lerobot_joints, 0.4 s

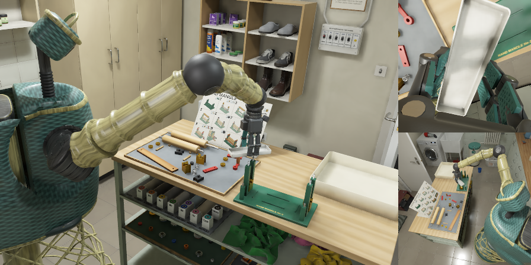R joints 137 31 32 96 -49 -65 48, 784 -250 218, -1 0 -100, -23 -97 0, 56. Torso joints 628. Base. Camera -106 -1324 908, 46 78 -41, 87 -49 4
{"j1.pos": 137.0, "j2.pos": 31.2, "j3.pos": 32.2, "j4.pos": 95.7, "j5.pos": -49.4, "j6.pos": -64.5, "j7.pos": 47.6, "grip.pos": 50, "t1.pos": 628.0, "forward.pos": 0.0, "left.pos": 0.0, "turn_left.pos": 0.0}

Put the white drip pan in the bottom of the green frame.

{"j1.pos": 137.4, "j2.pos": 31.7, "j3.pos": 28.0, "j4.pos": 91.8, "j5.pos": -47.3, "j6.pos": -64.3, "j7.pos": 57.1, "grip.pos": 45, "t1.pos": 627.9, "forward.pos": 0.0, "left.pos": 0.0, "turn_left.pos": 0.0}
